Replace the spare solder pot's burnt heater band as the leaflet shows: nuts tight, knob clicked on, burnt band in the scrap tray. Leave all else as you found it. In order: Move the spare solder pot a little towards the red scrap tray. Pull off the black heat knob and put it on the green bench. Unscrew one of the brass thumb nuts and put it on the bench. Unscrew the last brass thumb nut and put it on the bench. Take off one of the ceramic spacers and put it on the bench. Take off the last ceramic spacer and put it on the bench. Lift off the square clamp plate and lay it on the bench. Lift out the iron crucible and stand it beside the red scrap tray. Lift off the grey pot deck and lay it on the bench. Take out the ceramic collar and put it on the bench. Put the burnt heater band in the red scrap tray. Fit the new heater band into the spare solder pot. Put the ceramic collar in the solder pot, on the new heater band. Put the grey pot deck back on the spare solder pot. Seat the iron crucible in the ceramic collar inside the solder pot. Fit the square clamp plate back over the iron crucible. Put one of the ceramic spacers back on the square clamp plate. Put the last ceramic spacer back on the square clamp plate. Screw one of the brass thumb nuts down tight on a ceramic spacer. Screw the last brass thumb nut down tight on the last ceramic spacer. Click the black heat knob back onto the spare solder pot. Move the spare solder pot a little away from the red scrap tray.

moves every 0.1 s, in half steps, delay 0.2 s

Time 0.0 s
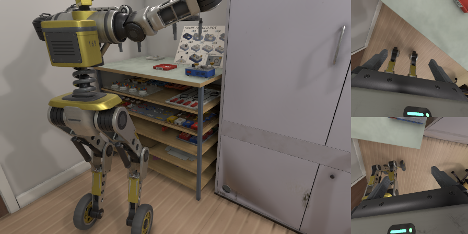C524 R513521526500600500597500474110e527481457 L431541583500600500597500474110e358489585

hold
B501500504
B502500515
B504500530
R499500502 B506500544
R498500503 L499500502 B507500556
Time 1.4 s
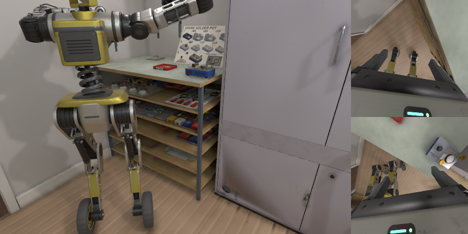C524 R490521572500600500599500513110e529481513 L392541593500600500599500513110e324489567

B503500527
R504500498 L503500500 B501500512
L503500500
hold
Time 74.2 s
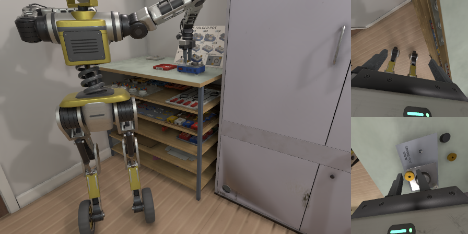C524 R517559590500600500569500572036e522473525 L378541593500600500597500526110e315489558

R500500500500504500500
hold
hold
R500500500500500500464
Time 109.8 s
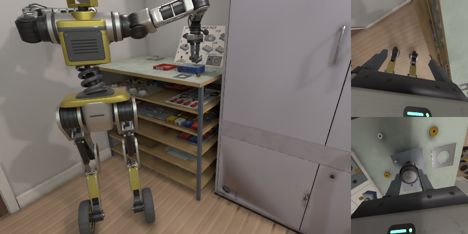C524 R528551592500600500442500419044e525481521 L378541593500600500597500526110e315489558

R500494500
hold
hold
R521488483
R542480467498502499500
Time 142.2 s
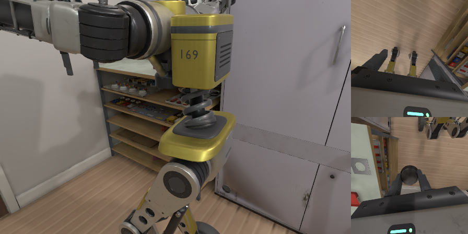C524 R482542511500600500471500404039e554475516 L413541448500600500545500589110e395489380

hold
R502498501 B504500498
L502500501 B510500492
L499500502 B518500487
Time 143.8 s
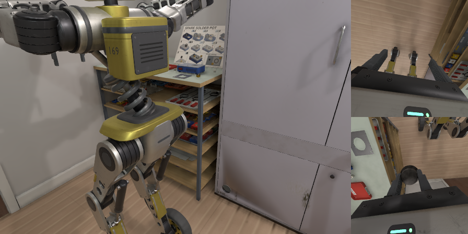C524 R461542543500600500449500414039e532475530 L379541499500600500565500576110e349489430

B573496446
B573496446
B572496447
B570497449
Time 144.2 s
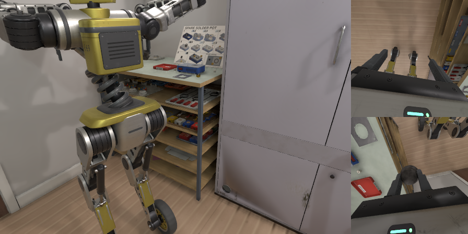C524 R456542562500600500436500423039e524475539 L368541532500600500576500565110e328489469

B568497451
B564497453
B560497456
B555498460
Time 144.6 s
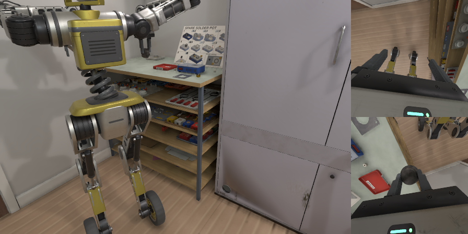C524 R454542582500600500425500433039e518475548 L363541565500600500585500552110e313489509

B550499464
B544499468
B538499472
B531499477
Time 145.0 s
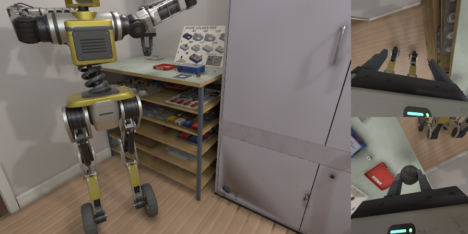C524 R455542597500600500418500442039e515475556 L362541591500600500591500542110e306489543

B524500482
R498496499 L498500499 B516500488
B509500493
hold
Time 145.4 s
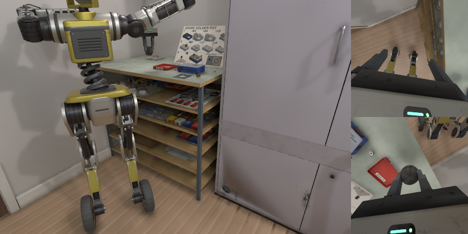C524 R456542605500600500415500448039e513475561 L364541605500600500593500536110e304489562

hold
hold
hold
hold
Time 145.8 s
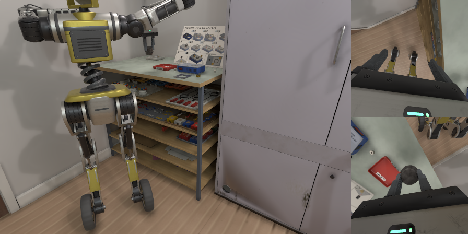C524 R457542606500600500414500448039e513475562 L364541606500600500593500536110e304489566

R495498509506494505500
R491500518514486508500
R486502527518480512500
R482502532520476516500
R480500535522474517500
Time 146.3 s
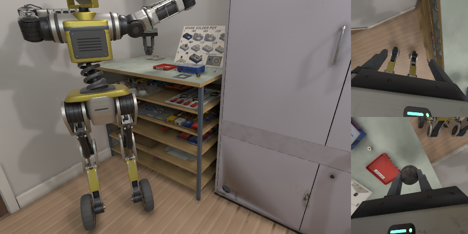C524 R456542608497600505417500444039e513476561 L364541606500600500593500536110e304489566

R480502535521476519500
R480502535521476519500
R480502535519476521500
R478504534518476522500
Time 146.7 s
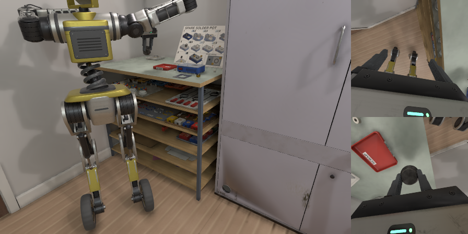C524 R452543615483597517428500430039e515479559 L364541606500600500593500536110e304489566

R478506534518474522500
R477508535515474522500
R477508535514476524500
R476510537513476526500
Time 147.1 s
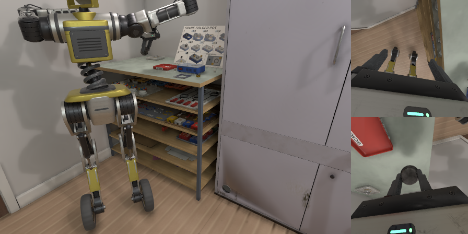C524 R447544622464590525442500418039e517483558 L364541606500600500593500536110e304489566

R476512537513474526500
R473516540513474526500
R473520543513476526500
R473522543510476526500
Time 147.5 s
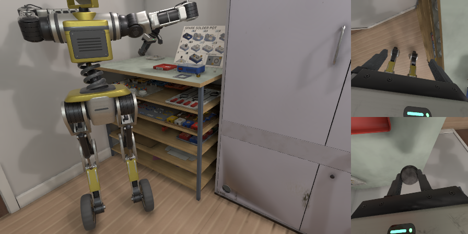C524 R442547630444579525459499409039e518490562 L364541606500600500593500536110e304489566

R473526543509474527500
R472528544508474529500
R471530546506476528500
R471530546504476527500
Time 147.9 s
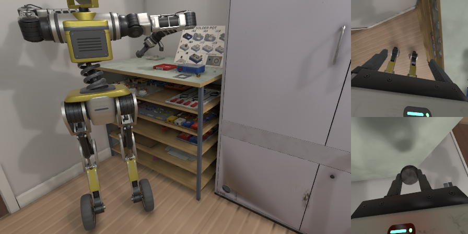C524 R436552639426565518476499403039e516501571 L364541606500600500593500536110e304489566

R472530544504476527500
R477526538503480522500
R483520527502486517500
R490508515501492508500
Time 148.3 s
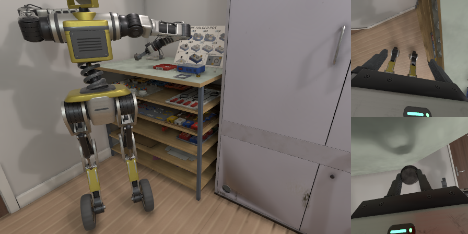C524 R431558648414550506492499400039e508516583 L364541606500600500593500536110e304489566

R498500506500498503500
hold
hold
hold
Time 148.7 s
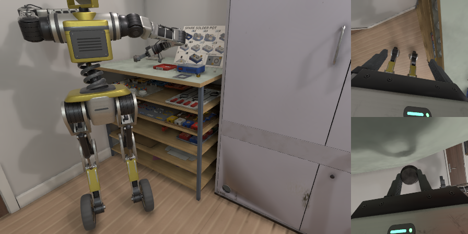C524 R428562653409541498502500400039e503523589 L364541606500600500593500536110e304489566

hold
R498514499500500503500
R500528497
R500534497
R500530500
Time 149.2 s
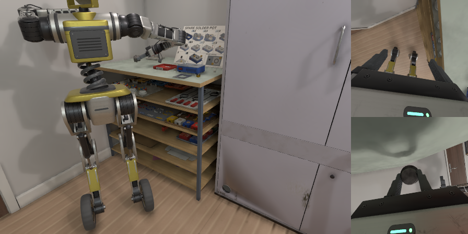C524 R428563653409541499501500400039e503523588 L364541606500600500593500536110e304489566

R500518500
hold
hold
hold
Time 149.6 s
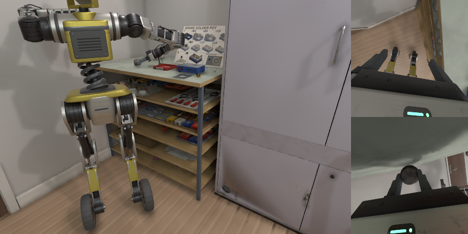C524 R428569653409540499501500400039e502526589 L364541606500600500593500536110e304489566

hold
R500498500500500500523
hold
hold
hold
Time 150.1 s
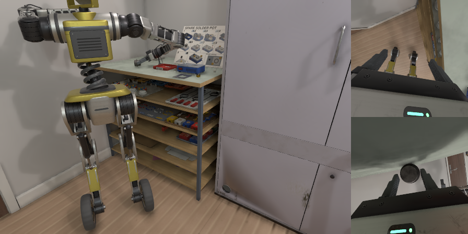C524 R428569653409540499501500400062e502526589 L364541606500600500593500536110e304489566

hold
hold
hold
hold
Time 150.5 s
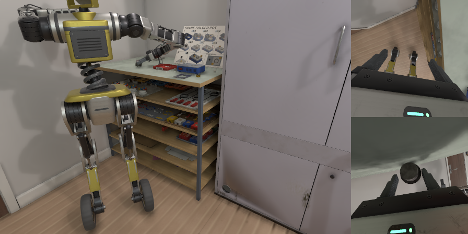C524 R428569653409540499501500400062e502526589 L364541606500600500593500536110e304489566

hold
hold
hold
hold
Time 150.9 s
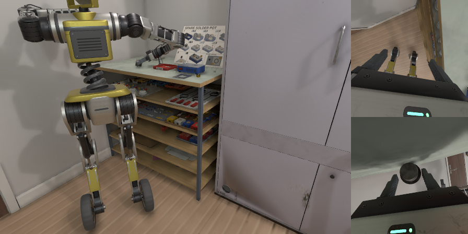C524 R428569653409540499501500400062e502526589 L364541606500600500593500536110e304489566

hold
hold
hold
hold
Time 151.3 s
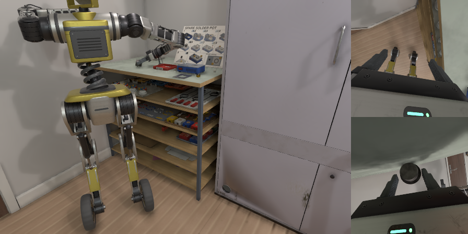C524 R428569653409540499501500400062e502526589 L364541606500600500593500536110e304489566

hold
hold
hold
R516488500499500494497
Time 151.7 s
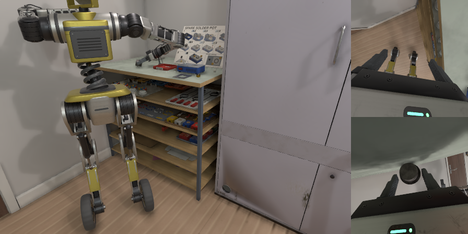C524 R428569653409540499501500400062e502526589 L364541606500600500593500536110e304489566

R533474501499500489500
R543460501501500480500
R540456501501500473500
R526460500502500463500
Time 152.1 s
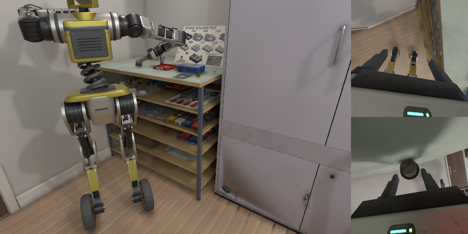C524 R433566653411546499501500400059e503523588 L364541606500600500593500536110e304489566

R508468499501500457500
R497476498501500454500
R490484500501500454500
R483488499501500454500
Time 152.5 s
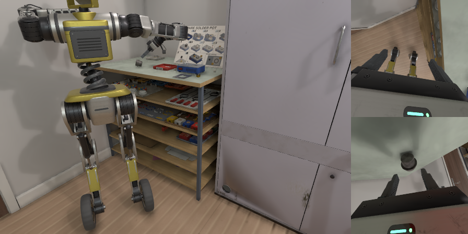C524 R437558653427568499501500400059e506516587 L364541606500600500593500536110e304489566

R480492499501500454500
R478494498501500454500
R477496500501500454500
R477500500501500454500
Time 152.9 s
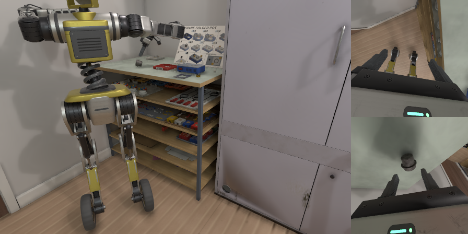C524 R433555653453588499501500400059e501514593 L364541606500600500593500536110e304489566

R477502500501500454500
R480504499502500456500
R483506499502500456500e440488539
R486508499501500454500e437484537
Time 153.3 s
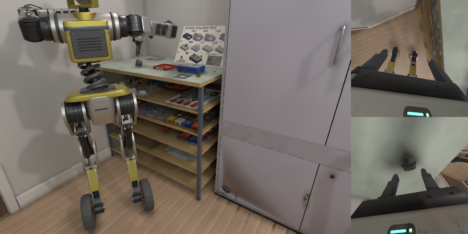C524 R429555652485599499501500400059e490513603 L364541606500600500593500536110e304489566

R486510499501500454500
R486514499501500454500e428482532
R487516500501500454500e430474526
R490516500502500456500e427470524
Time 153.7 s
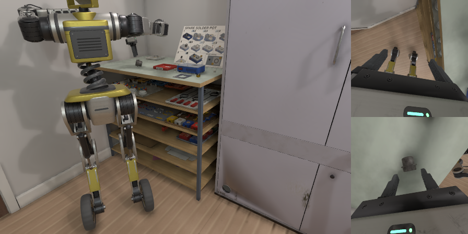C524 R425557652518598500501500400059e477511611 L364541606500600500593500536110e304489566

R493520499501498457500e424472518 Le500500500
R493522499499498456500e418478516
R494520501499500456500e413482510 Le498498499
R494518501501500460500e417490505
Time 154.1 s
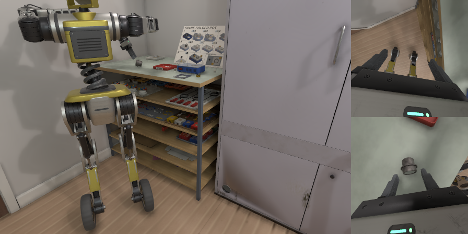C524 R424561652549587501502500400059e461505617 L364541606500600500593500536110e304489566

R494514501502500468500e430496501
R496508499501500483500
hold
hold
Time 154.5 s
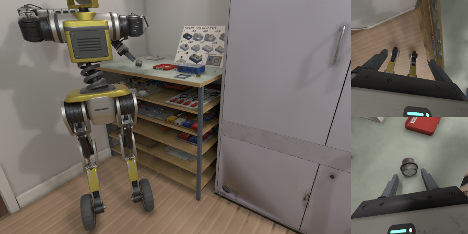C524 R422565652570571501501500400059e444503618 L364541606500600500593500536110e304489566

hold
hold
R507508501
R513514500e508496499
R517518501e504494501
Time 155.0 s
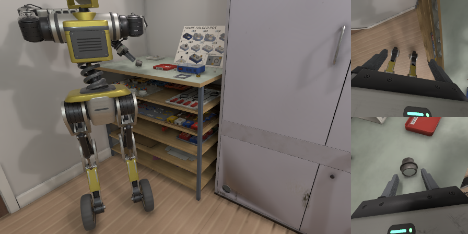C524 R422565652571571501501500400059e442503618 L364541606500600500593500536110e304489566

R514516501e506492499
R514518501
R513516500
R507510501
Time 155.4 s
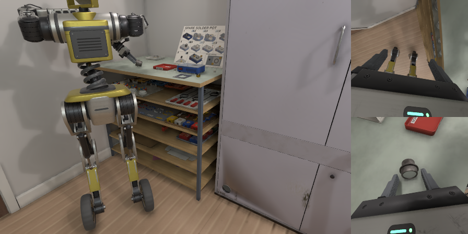C524 R425568652571571501501500400059e444502618 L364541606500600500593500536110e304489566

hold
hold
hold
R500500500500500500460
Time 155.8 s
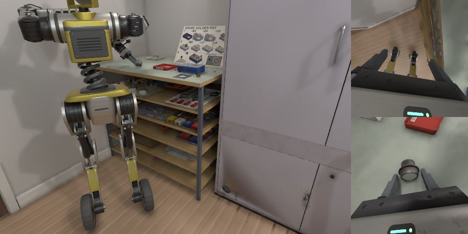C524 R427570653571571501501500400059e445503618 L364541606500600500593500536110e304489566

R500500500500500500460
R500500500500500500460
R500500500500500500490
R500500500500500500490
R501500498500500500490
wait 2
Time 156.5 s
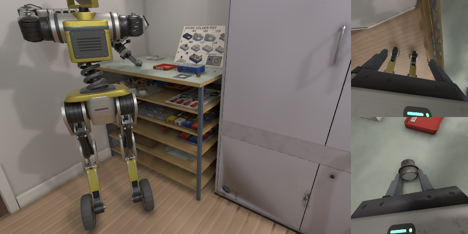C524 R427570653571571501501500400044e445503618 L364541606500600500593500536110e304489566

hold
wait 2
R500482500501500508500
R500464500500500516500
R504454498500500526500
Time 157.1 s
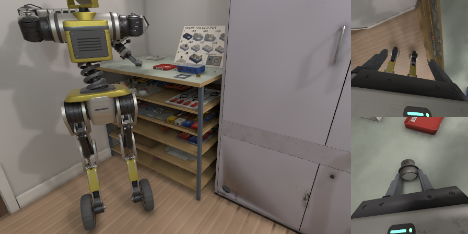C524 R427570652571571501502500400044e445503618 L364541606500600500593500536110e304489566

R509458492499500533500
R516468490498500537500
R522480489498500537500
R524490489498500537500
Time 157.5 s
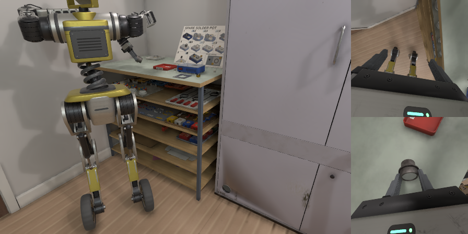C524 R428562652554584501502500400044e457496617 L364541606500600500593500536110e304489566

R524494489500500536500
R526498487500500536500
R524500486498500537500
R523502487498500537500
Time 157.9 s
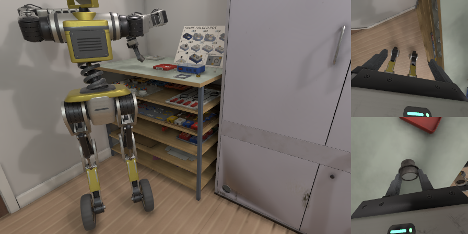C524 R433560649528596501502501400044e476495612 L364541606500600500593500536110e304489566

R523504487498500537500
R522504489498500537500
R520504488498500537500
R519502489498500537500
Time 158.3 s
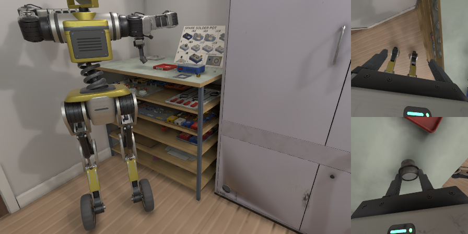C524 R438561646501600500502500400044e492498602 L364541606500600500593500536110e304489566

R519502489498500537500
R516502492498500537500
R515502491498500537500
R515502491499500533500
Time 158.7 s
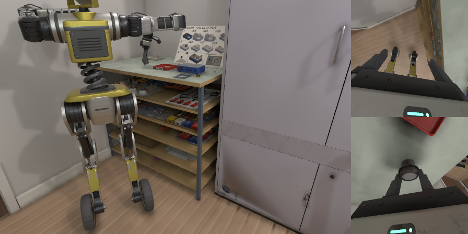C524 R442562644473596500502500400044e503502592 L364541606500600500593500536110e304489566

R513500493500500528500
R507500495499500517500
hold
R500498500
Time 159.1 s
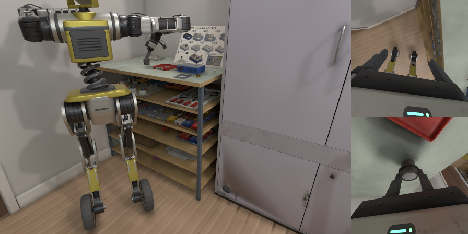C524 R445563643452588499502500400044e510504583 L364541606500600500593500536110e304489566

hold
R500498500
R500506500
R500516500
R500520500
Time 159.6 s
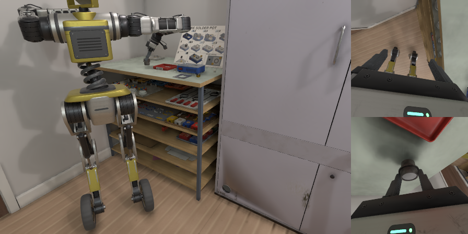C524 R445563643451587499502500400044e510505583 L364541606500600500593500536110e304489566

R500516500
hold
hold
R500498500
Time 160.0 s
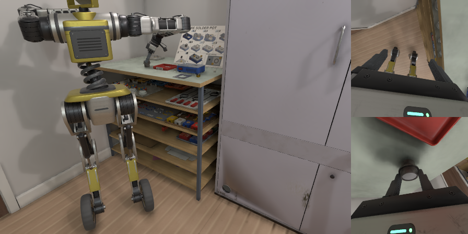C524 R445567643451587499502500400044e510505584 L364541606500600500593500536110e304489566

hold
R498500499500500500514
hold
hold
hold
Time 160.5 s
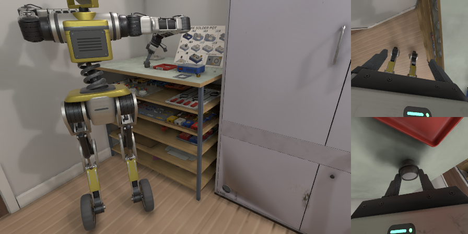C524 R445567643451587499502500400059e510505584 L364541606500600500593500536110e304489566

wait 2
R503474500
R507448498501502498540
R533442481501508493540
R566454463500516487540
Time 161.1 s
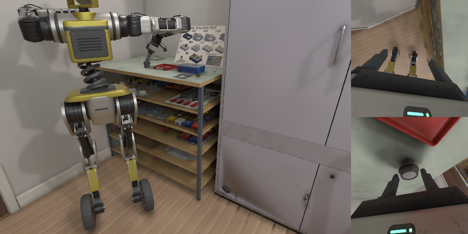C524 R445565643451587499502500400058e510505583 L364541606500600500593500536110e304489566

R586468451500522484516
R592476446498522483500
R596482444497522482500e526514416
R599484443495522483500e519516418
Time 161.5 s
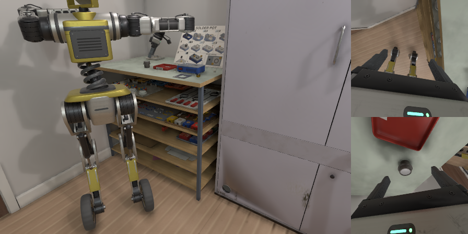C524 R454556637457590503494501400110e516504571 L364541606500600500593500536110e304489566

R597484442495522483500e514518422
R597486442494520482500
R599490441494520482500
R599492441494520482500
